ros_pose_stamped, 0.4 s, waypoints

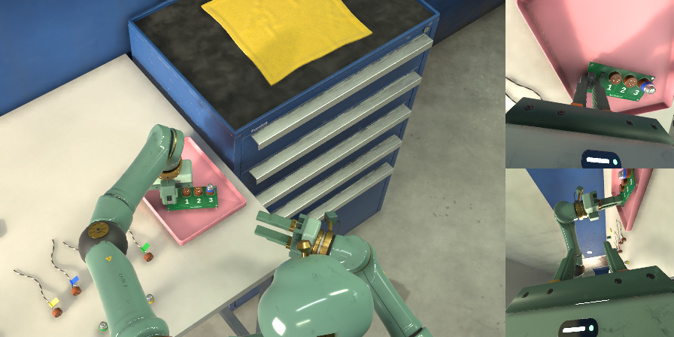R 494 84 135, 30 95 2, 1 2 -100, 50. L 617 300 24, 0 0 -100, 15 -99 0, 11. Camera -411 113 1621, 58 0 -82, 5 -100 4
right_pose: {position: {x: 0.4942, y: 0.0845, z: 0.1350}, orientation: {x: -0.691, y: 0.104, z: -0.111, w: 0.707}}
right_gripper: {position: 0.0498}
left_pose: {position: {x: 0.6174, y: 0.3000, z: 0.0237}, orientation: {x: 0.997, y: 0.076, z: 0.002, w: 0.001}}
left_gripper: {position: 0.0109}

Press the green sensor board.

right_pose: {position: {x: 0.4946, y: 0.0846, z: 0.1347}, orientation: {x: -0.692, y: 0.104, z: -0.111, w: 0.706}}
left_pose: {position: {x: 0.6169, y: 0.3000, z: 0.0221}, orientation: {x: 0.997, y: 0.076, z: 0.002, w: 0.001}}
left_gripper: {position: 0.0269}
